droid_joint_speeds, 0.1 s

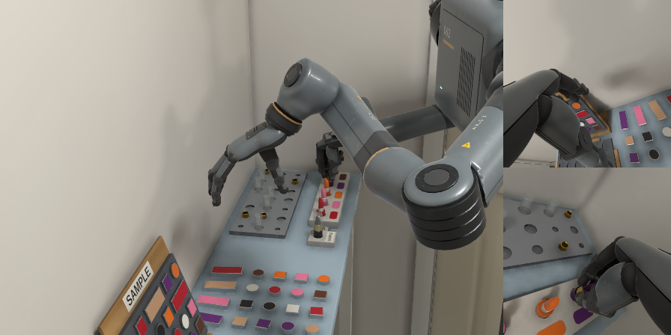R joints -42 26 -4 124 -16 -71 82, 286 -447 42, 0 1 -100, 40 -92 0, 7, tips 17 35 123, 24 58 124, 6 60 124, -13 40 62. L joints 49 54 -58 131 34 -90 79, 514 76 274, 0 0 -100, -100 0 0, 96, tips 17 13 122, 29 -106 123, 6 -107 125, -18 -107 121. Torso joints 823. Base. Camera 552 1168 821, -4 -91 -42, -100 6 -4

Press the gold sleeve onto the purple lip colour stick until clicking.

[0.00, 0.02, 0.04, 0.10, 0.05, -0.09, -0.05, 1.00, 0.000, 0.000, 0.000, 0.000, 0.000, 0.000, 0.000, 0.000, 0.000, 0.000, 0.000, 0.000, -0.01, 0.01, 0.00, 0.01, 0.00, 0.00, 0.00, 0.00, 0.000, 0.000, 0.000, 0.000, 0.000, 0.000, 0.000, 0.000, 0.000, 0.000, 0.000, 0.000, 0.000, 0.000, 0.000, 0.00]
